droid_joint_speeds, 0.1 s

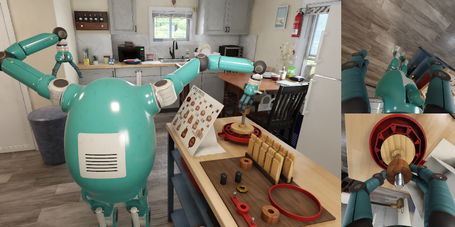R joints 114 59 103 81 74 96 -66, 209 -687 192, 14 13 -98, -67 75 0, 42, tips 0 -29 145, 12 29 146, -12 30 146. L joints 123 99 -73 115 -55 110 0, 323 324 338, 0 -1 -100, 64 -77 0, 126, tips 0 75 145, 12 -74 147, -12 -74 147. Torso joints 467. Base. Camera -942 -246 605, 93 -2 -36, -2 -100 1

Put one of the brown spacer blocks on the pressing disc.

[-0.07, 0.39, 0.44, -0.17, 0.09, 0.06, -0.09, 0.79, 0.000, 0.000, 0.000, 0.000, 0.000, 0.000, 0.000, 0.000, 0.000, 0.00, 0.00, 0.00, 0.00, 0.00, 0.00, -0.01, 0.00, 0.000, 0.000, 0.000, 0.000, 0.000, 0.000, 0.000, 0.000, 0.000, 0.000, 0.000, 0.000, 0.00]
